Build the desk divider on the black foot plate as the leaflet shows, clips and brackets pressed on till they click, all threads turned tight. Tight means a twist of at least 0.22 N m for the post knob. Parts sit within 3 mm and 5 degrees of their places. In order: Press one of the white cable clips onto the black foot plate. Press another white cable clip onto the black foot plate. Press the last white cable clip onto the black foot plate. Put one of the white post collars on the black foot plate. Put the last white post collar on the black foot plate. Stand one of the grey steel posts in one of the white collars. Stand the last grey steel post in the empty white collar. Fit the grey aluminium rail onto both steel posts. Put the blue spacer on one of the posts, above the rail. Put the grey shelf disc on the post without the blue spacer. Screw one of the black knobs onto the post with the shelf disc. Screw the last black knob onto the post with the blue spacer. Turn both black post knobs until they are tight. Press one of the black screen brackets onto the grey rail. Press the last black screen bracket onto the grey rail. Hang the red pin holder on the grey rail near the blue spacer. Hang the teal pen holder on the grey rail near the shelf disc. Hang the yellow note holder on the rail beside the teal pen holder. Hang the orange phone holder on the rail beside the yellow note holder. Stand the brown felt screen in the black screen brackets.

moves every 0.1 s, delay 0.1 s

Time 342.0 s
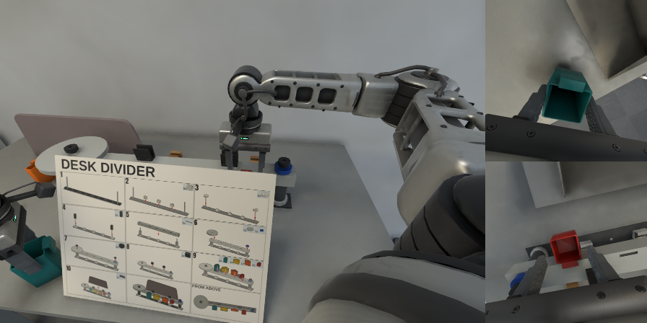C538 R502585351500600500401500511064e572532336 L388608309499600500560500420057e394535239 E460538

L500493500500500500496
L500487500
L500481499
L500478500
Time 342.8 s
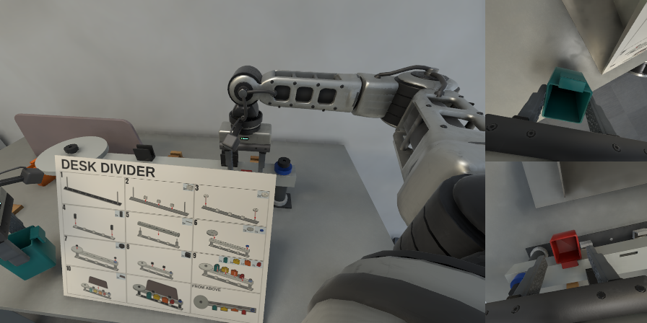C538 R502585351500600500401500511064e572532336 L388599308499600500560500420057e393530238 E460538

hold
R500497499499503500500 L501494500500497500500
R500494498497507501500 L502488500500494500500
R500490496496512503500 L503479499500488499500
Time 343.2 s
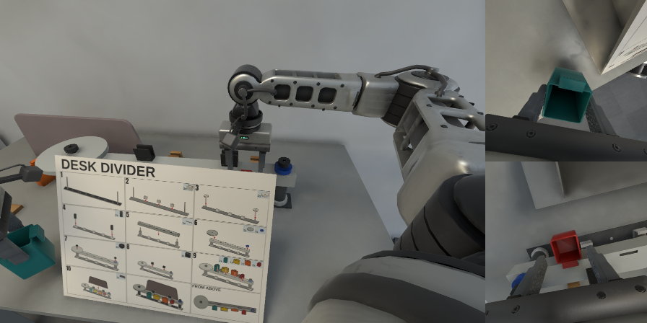C538 R502584351500600499401500514064e572532336 L388597308499600500562500422057e393529238 E460538

R500487496495516503500 L504472498500483499500
R500485495494518503500 L504468498500481500500
R499485495494518504500 L505468499500481500500
R500486496495518505500 L505467499500481500500
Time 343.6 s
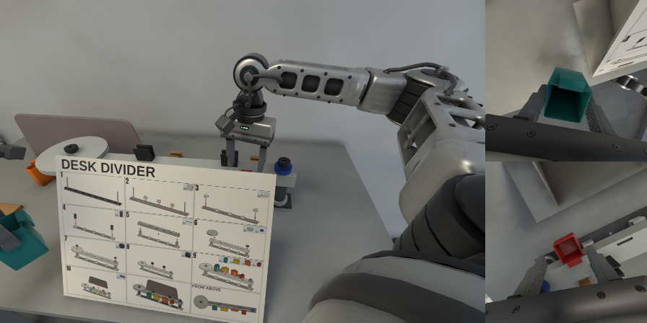C538 R502579349494599492407498537064e574531335 L390585308500600500579500439057e393524236 E460538

R500486496495518505500 L505467498500481500500
R499485495495518505500 L505468498500481500500
R499485496495518505500 L505468499500481500500
R499485496495518505500 L505468499500481500500
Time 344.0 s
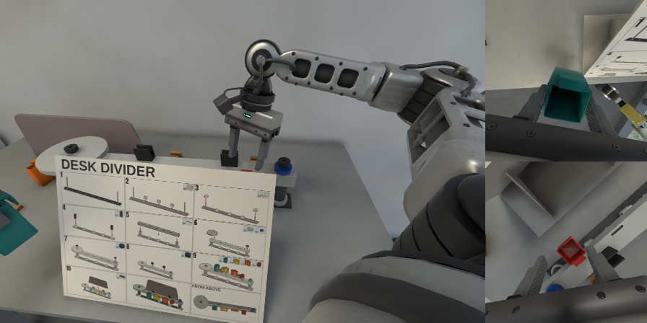C538 R501572347483598488421494561064e578530333 L392571307500600500593500464057e393516235 E460538

R499485496495517505500 L505468499500481500500e506480499
R499485496495517505500 L507471498500481500500
R499485497495518505500 L510474496499481500500
R499485497496518506500 L514479495499481500500
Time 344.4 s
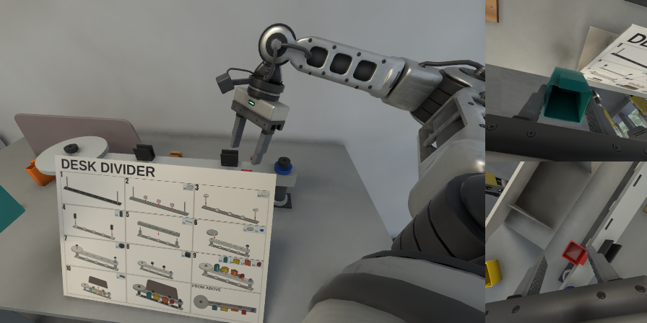C538 R501566346473595486441495580064e582530330 L395558306500600500600500493057e395508234 E460538

R499485497497518506500 L517483495500481500500
R499485497497518506500 L521488493500481500500
R498485497496518506500 L523492492500482500500
R499485498497518506500 L520497494500486500500
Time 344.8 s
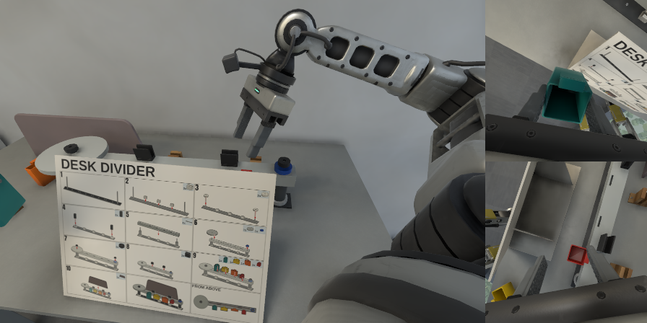C538 R500559344461591491465495594064e587529327 L403551304500600500598500521057e397503233 E460538

R499485498497517507500 L514499496500490500500
R499484498497518507500 L507500497500495499500
R499485498498518506500
R500485498498518506500
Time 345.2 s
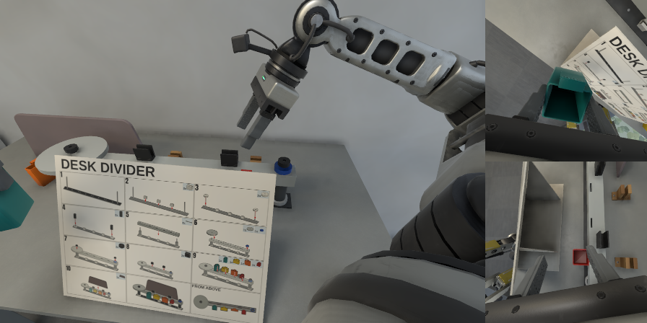C538 R500552343450587499492497600064e591529323 L408550302500600500594500533057e397501231 E460538

R500486499498517507500
R500489499499513506500
R500492499499509504500
R500496500
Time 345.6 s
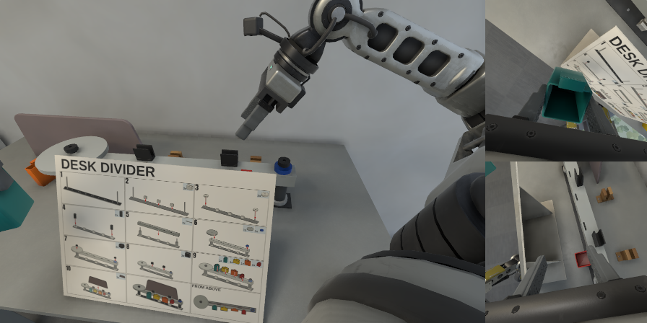C538 R500547343444582509515499599064e595529320 L408550302501600500594500533057e396501231 E460538

R500498500500501500500
hold
R500500500500500500500
B500500501
B500500506
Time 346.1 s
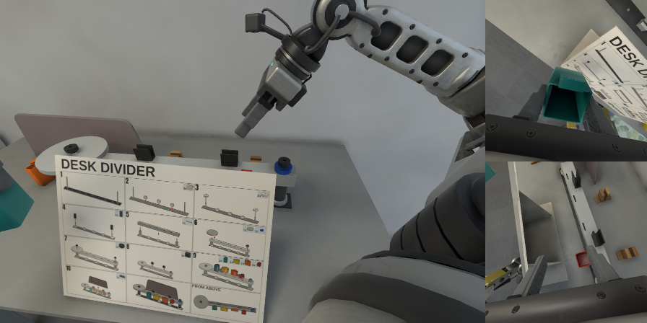C538 R500546343443582510517500599064e595529319 L408550302500600500595500533057e396501231 E460538

B500500516
B500500528
R498500500 B500500540
L499500499 B500500550
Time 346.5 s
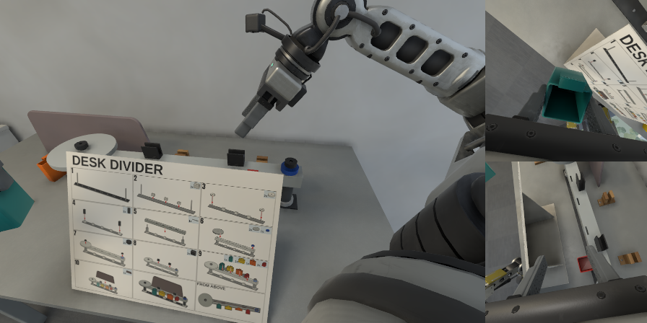C538 R500546343443582510517500599064e595529319 L408550302500600500595500533057e396501231 E460538

B500500559
L499500499500499500500 B500500566
B500500572
B500500575
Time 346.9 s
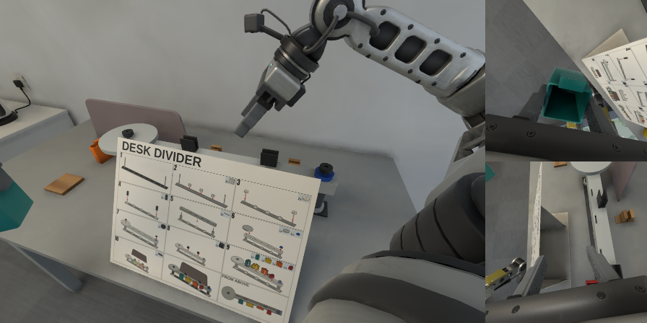C538 R499546343443582510517500599064e595529320 L408550302500600500594500533057e396501231 E460538

R499500499 B500500577
B500500578
B500500576
B500500572
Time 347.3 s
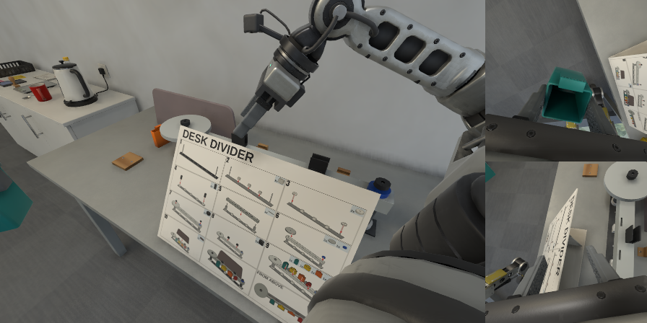C538 R499546343443582510517500599064e595529320 L408550302500600500594500534057e396501231 E460538

B500500567
B500500560
R501500500 B500500551
B500500541
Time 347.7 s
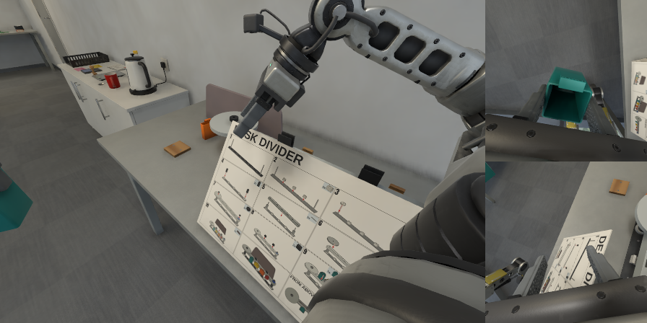C538 R499546343443582510517500599064e595529320 L408551302501600500594499533057e396501231 E460538

L501499501 B500500531
B500500520
R501500501
L501500501
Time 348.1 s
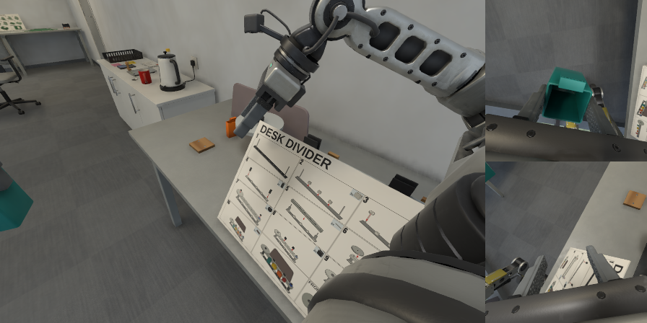C538 R499546343443582510517500599064e595529320 L408550302501600500594499534057e396501231 E460538

hold
R501500500
L500500499500501500500
hold
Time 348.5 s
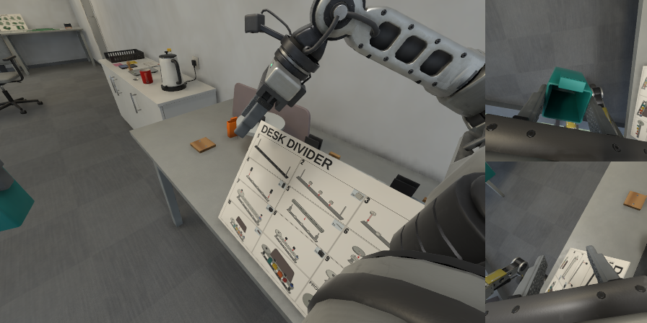C538 R500546343443582510517500599064e595529319 L408550302500600500594500533057e397501231 E460538

hold
hold
B502500500
B508500500
B516500500
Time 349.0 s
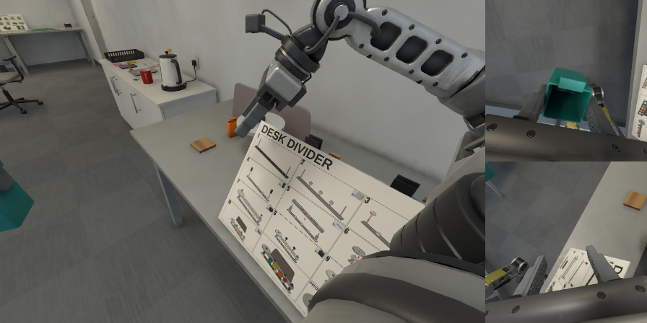C538 R500546343443582510517500599064e595529319 L408550302500600500595500533057e396501231 E460538

B525500500
B534500500
B541500501
B548500501
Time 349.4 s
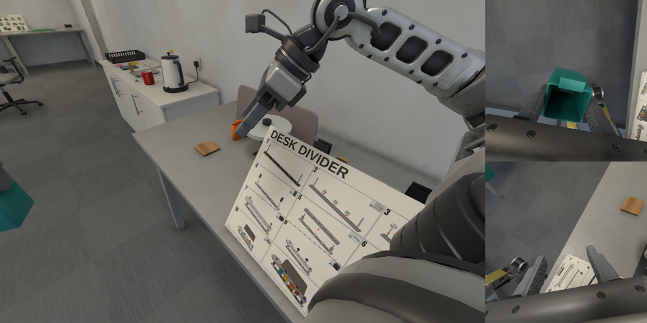C538 R500546343443582510517500599064e595529320 L408550302500600500595500533057e396501231 E460538

B554500500
B559500500
B563500501
B566500501
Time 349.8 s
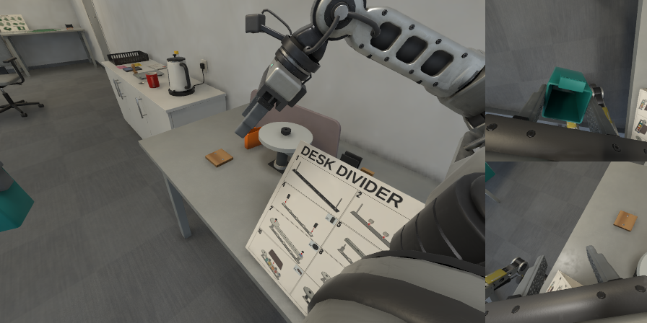C538 R500546343443582510517500599064e595529319 L408550302500600500595500533057e396501231 E460538

B569500500
B570500500
B570500501
B569500501
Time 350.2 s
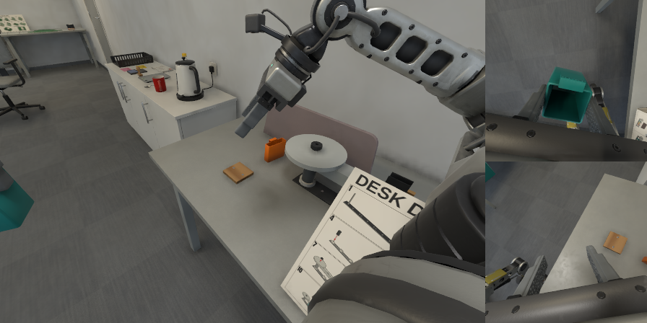C538 R500546343443582510517500599064e595529319 L408550302500600500595500533057e396501231 E460538

B568500501
B565500500
B560500500
B555500500
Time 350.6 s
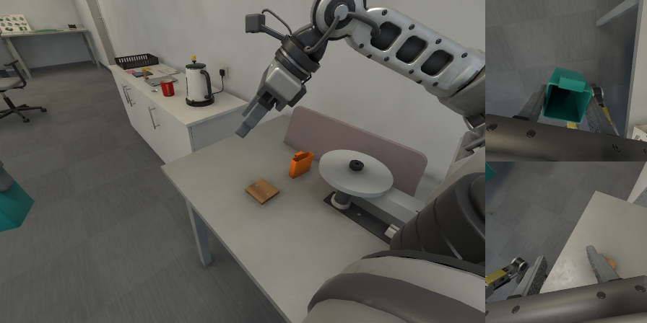C538 R500546343443582510517500599064e595529319 L408550302500600500595500533057e397501231 E460538

B549500501
B542500501
B535500500
B527500500
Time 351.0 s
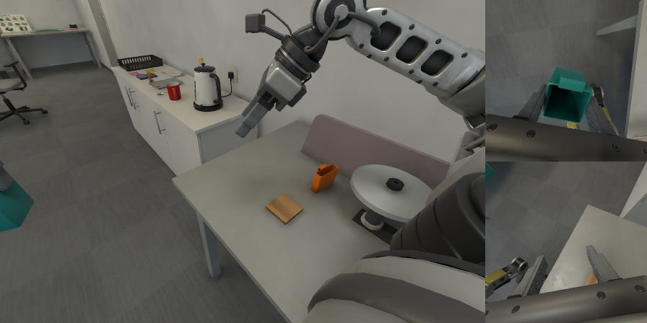C538 R500547343444582510517500599064e595529319 L408551302501600500595500533057e397501231 E460538

B519500500
B511500500
hold
B500500495
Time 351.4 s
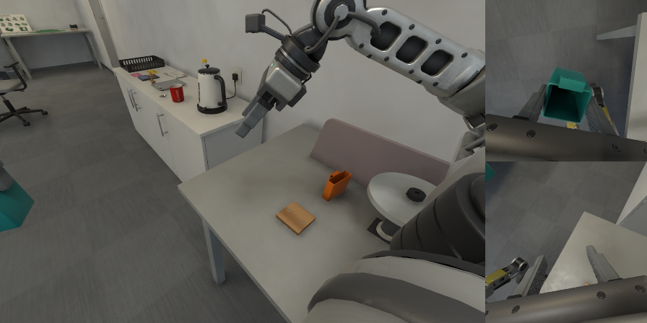C538 R500547343443582510517500599064e595529319 L408551302501600500595500533057e397501231 E460538

B499500489
B500500483
B500500477
B500500470
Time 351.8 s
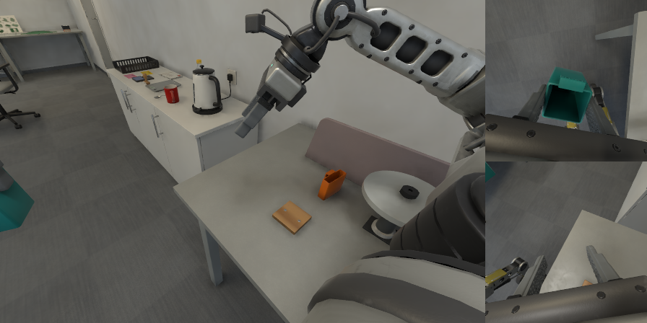C538 R500546343443582510517500599064e595529319 L408550302500600500595500533057e396501231 E460538

R501500500 L501500500 B500500465
L501500501 B500500459
B500500454
R501500500 B500500449
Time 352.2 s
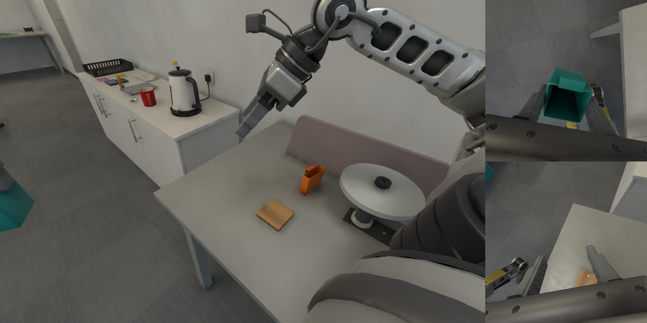C538 R500546343443582510517500599064e595529319 L408551302500600500595500533057e397501231 E460538

B500500444
B500500439
B500500435
B500500432
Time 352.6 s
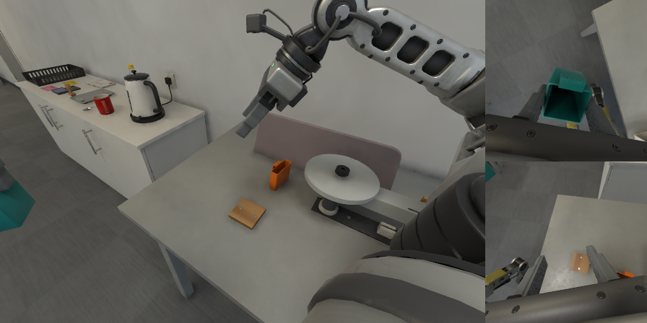C538 R500546343443582510517500599064e595529319 L408551302500600500595500533057e397501231 E460538

B500500428
L501499500 B500500425
B500500422
B500500420
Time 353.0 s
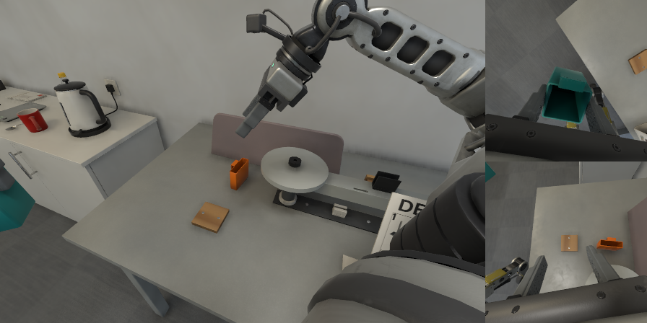C538 R500546343443582510517500599064e595529319 L409550302500600500595500533057e397501231 E460538

L500500500 B500500418
R501500500 B500500416
B500501415
B500501414
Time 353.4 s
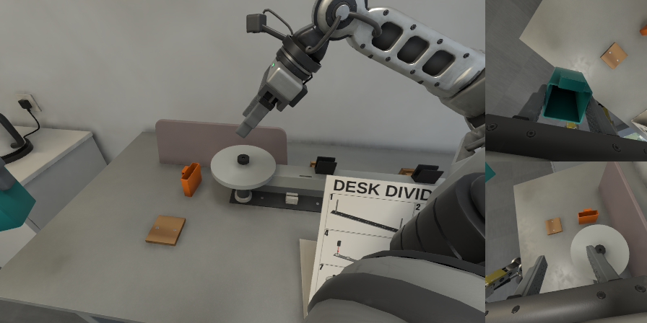C538 R500546343443582510517500599064e595529319 L409550302500600500595500533057e397501231 E460538

L500500500 B500500414
B500499415
B500500416
B500500417
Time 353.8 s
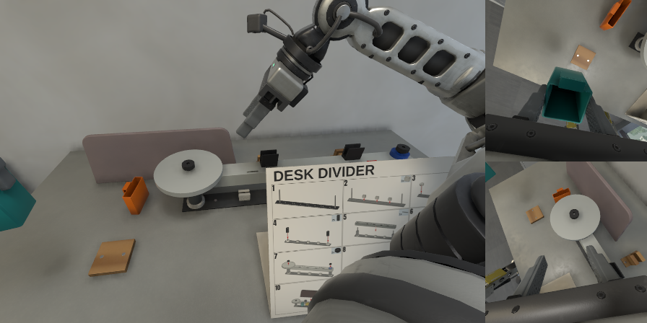C538 R500546343443582510517500599064e596529319 L409551302500600500595500533057e397501231 E460538

B500500418
B500500421
R500500500 B500500423
B500500426
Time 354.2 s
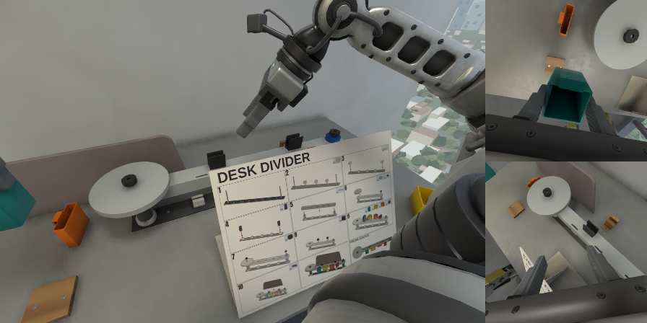C538 R500546343443582510517500599064e595529319 L409551302500600500595500533057e397501231 E460538

B500500429
B500500433
B500500437
R499500500 B500500442
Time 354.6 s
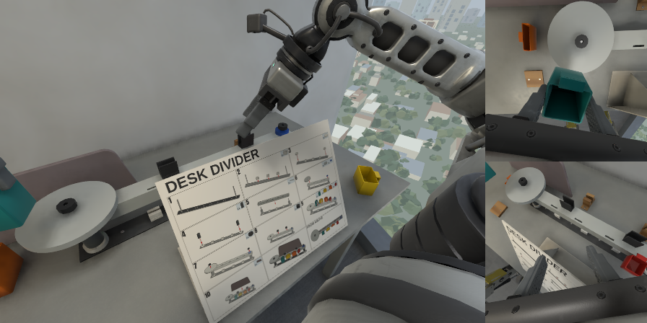C538 R500546343443582510517500599064e595529319 L409550302500600500595500533057e397501231 E460538

B500500446
L499500499 B500500451
B500500456
B500500462
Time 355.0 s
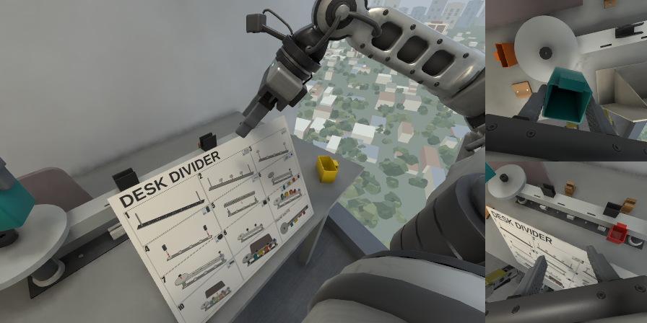C538 R500546343443582510517500599064e595529319 L409551302500600500595500533057e397501231 E460538

B500500467
B500500473
R499500500 B500500479
B500500485
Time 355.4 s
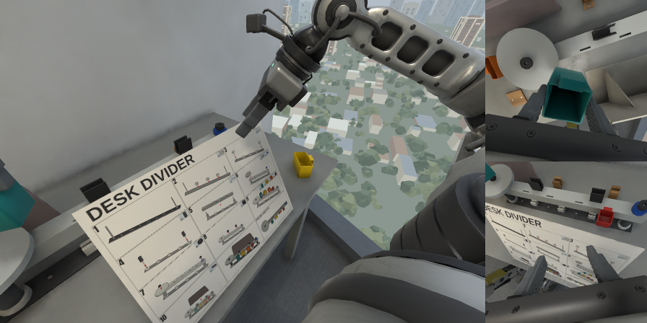C538 R500546343443582510517500599064e595529319 L408551302500600500595500533057e397501231 E460538

R499500500 L499500499 B500500491
hold
hold
L500499500
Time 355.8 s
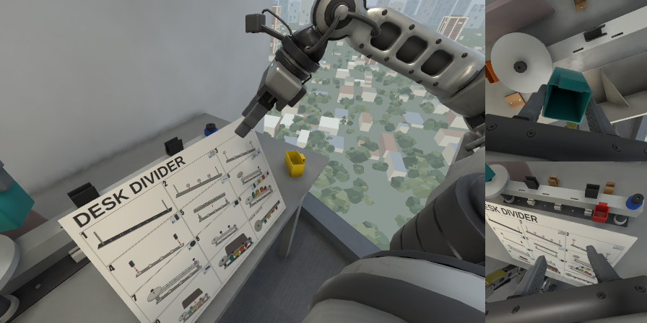C538 R500546343443582510517500599064e595529319 L408551302500600500595500533057e396502231 E460538

hold
hold
hold
B502500500
B512500500
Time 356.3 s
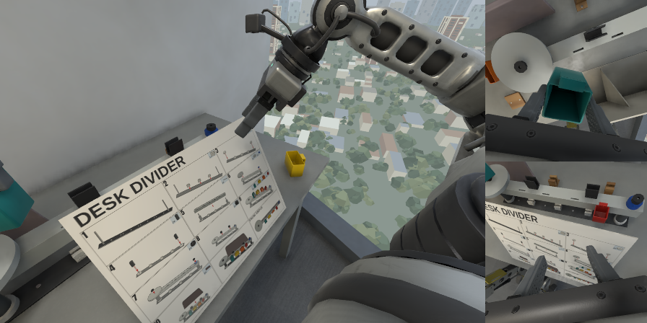C538 R500546343443582510517500599064e595529319 L408550302500600500595500533057e396501231 E460538

B525500500
B532500500
B527500500
hold
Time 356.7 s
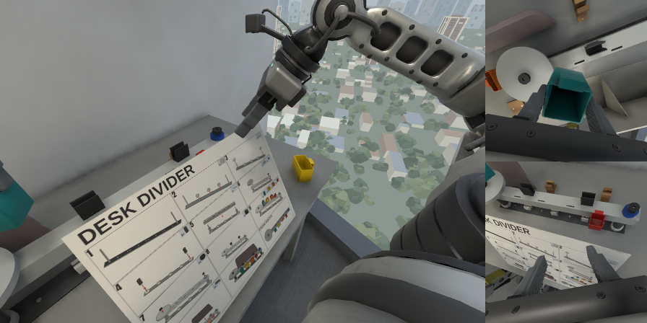C538 R500547343443582510517500599064e597529317 L408551302501600500595500533057e398501229 E460538

hold
hold
hold
hold
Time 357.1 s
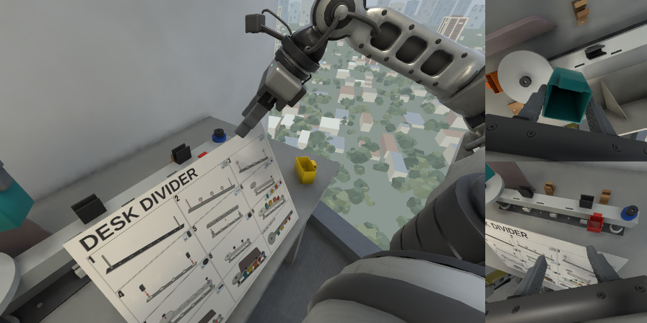C538 R500546343443582510517500599064e595529320 L408550302500600500595500533057e396501231 E460538

hold
hold
L505500500500498500500
L510501501500495500500
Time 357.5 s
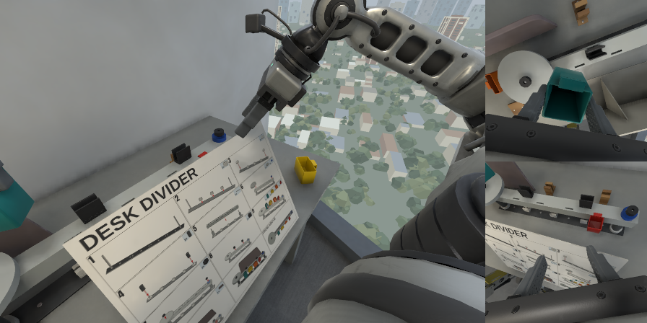C538 R500546343443582510517500599064e595529319 L408550302500600500594500533057e396501231 E460538

L518502502500490500500
L523506502500486500500
L522512501500483500500
L518518501500482500500
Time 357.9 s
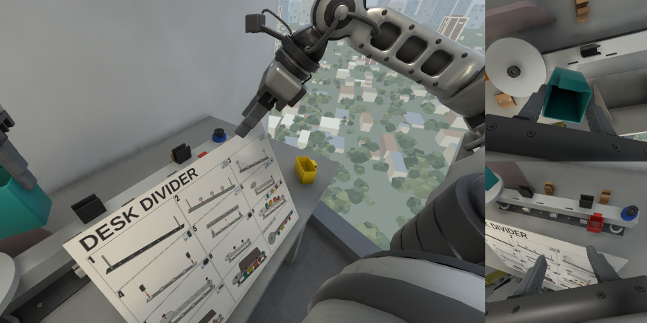C538 R500546343443582510517500599064e595529319 L416552303500600500588500548057e398501232 E460538

L511525501500482500500
L506530501500483500500
L502532500500484500500
L501530500500485500500
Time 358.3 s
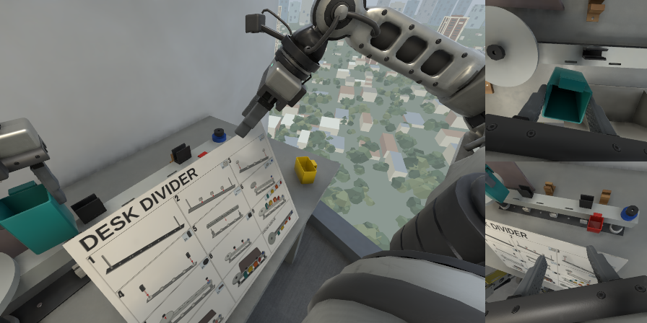C538 R500546343443582510517500599064e595529319 L421564303500600500572500570057e398503234 E460538

L500522500500488500500
L500513500500493500500
L500506499
L500502500
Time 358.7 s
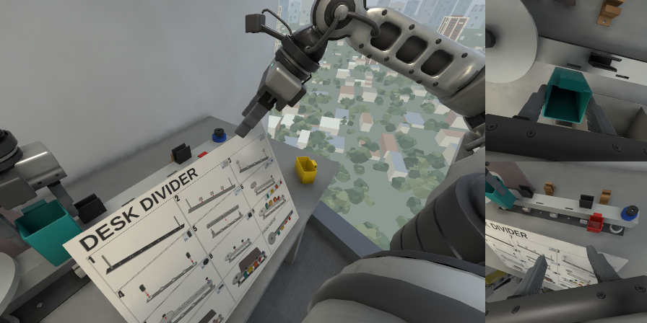C538 R500546343443582510517500599064e595529319 L421572303500600500561500580057e397506236 E460538

hold
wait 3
L504500500
L508501500500499500500
L509502501
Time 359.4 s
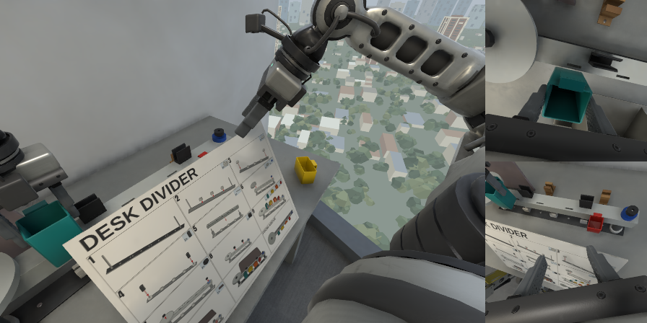C538 R500546343443582510517500599064e595529319 L422573303500600500561500579057e397507236 E460538

L508503501
L506505500
L502509500
L500516500
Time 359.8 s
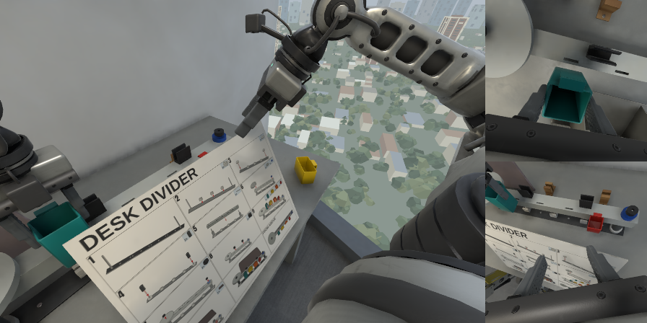C538 R500546343443582510517500599064e595529319 L425574303500600500560500580057e398507237 E460538

L500522500
L500525500
L500523500e500508504
L500518500
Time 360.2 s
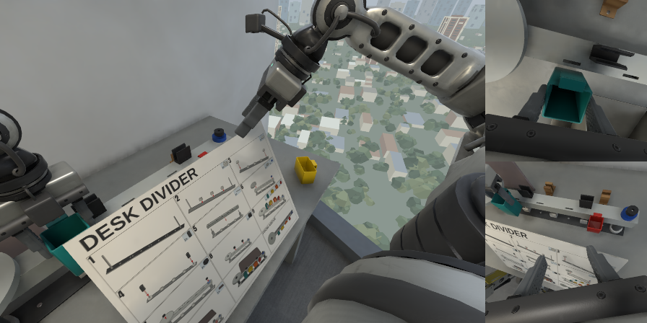C538 R500546343443582510517500599064e595529319 L425583303500600500560500580057e398511239 E460538

L500511500
L500505500
hold
hold
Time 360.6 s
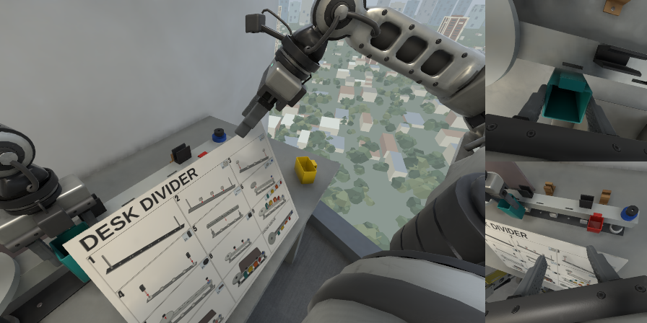C538 R500546343443582510517500599064e595529319 L425588303500600500560500580057e398513240 E460538

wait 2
L498502502
L496504503501501501500
L495507503
L496509502
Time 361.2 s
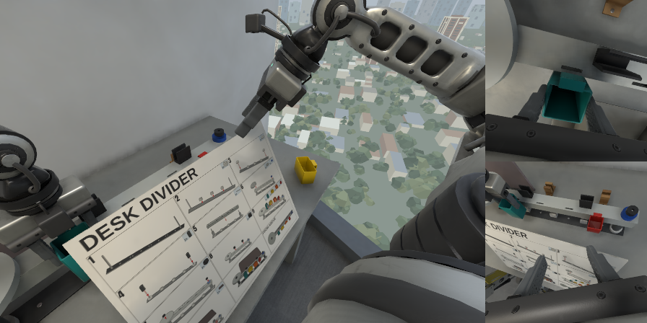C538 R500546343443582510517500599064e595529319 L424590304499600501561500579057e398513240 E460538

L498510502
L500509501
L500507501
L499505500
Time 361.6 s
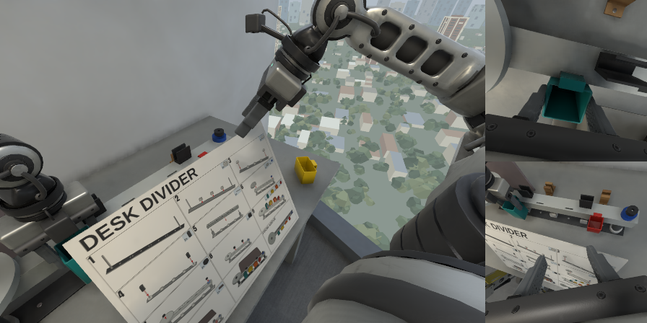C538 R500546343443582510517500599064e595529319 L423594304499600501561500579057e398516241 E460538

L499503500
hold
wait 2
L500503500
L500506500
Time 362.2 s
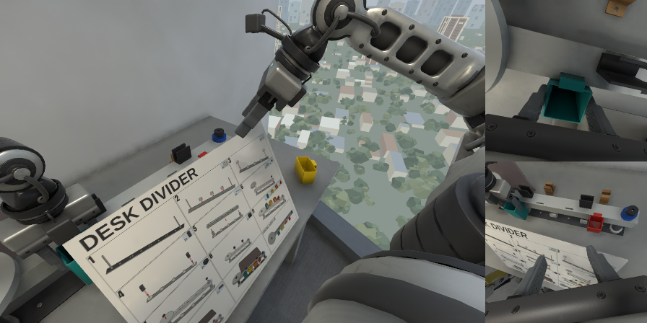C538 R500546343443582510517500599064e595529319 L423595304500600500561500580057e397516241 E460538

L500508500
L500507500
hold
L500501500
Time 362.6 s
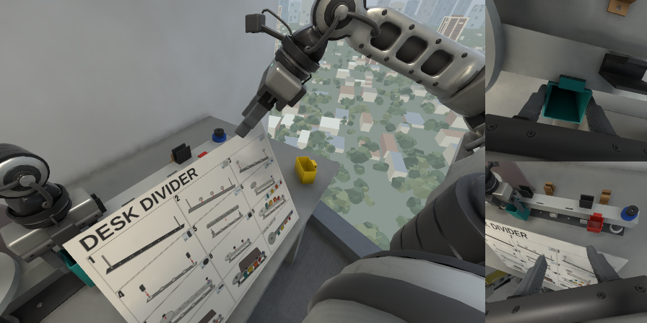C538 R500546343443582510517500599064e595529319 L423598304499600501561500579057e398518241 E460538

hold
hold
hold
L500500500500500500514
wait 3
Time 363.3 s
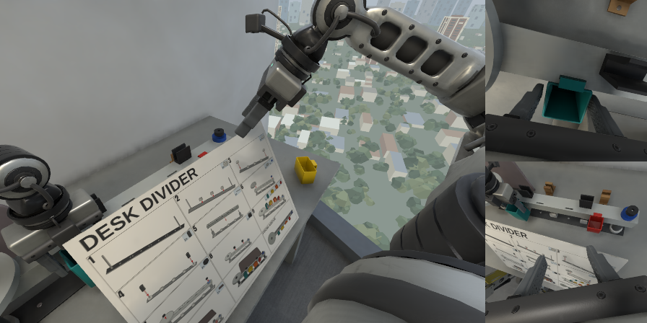C538 R500546343443582510517500599064e595529319 L423598304499600501561500580071e397518242 E460538

L500499500
L500495500
L500488500
L500479500
L500474500
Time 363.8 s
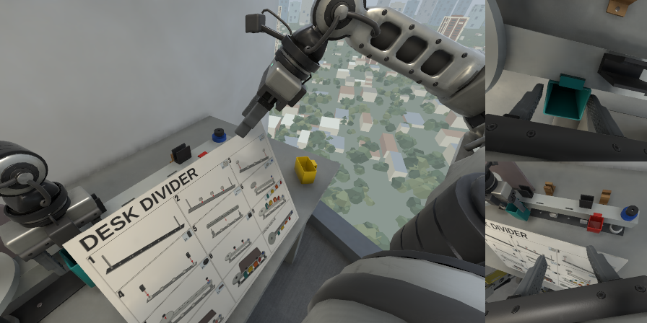C538 R500546343443582510517500599064e595529319 L423595304499600501561500580071e397517241 E460538

L500477500
L500485499
L500493500
L501498500
